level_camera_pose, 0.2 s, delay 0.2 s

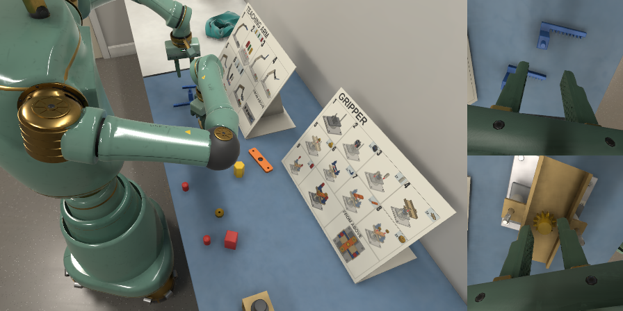R -71 749 742, 0 100 0, -65 -1 -76, 29. L -169 722 985, -1 100 1, -97 0 -22, 38. Base. Camera 847, 0 77 64, 100 0 0
R482687436500600500435499424029 L458681496499600501403500478038 B500500500

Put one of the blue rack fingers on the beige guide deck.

R483682435500600500435499424028 L459684495
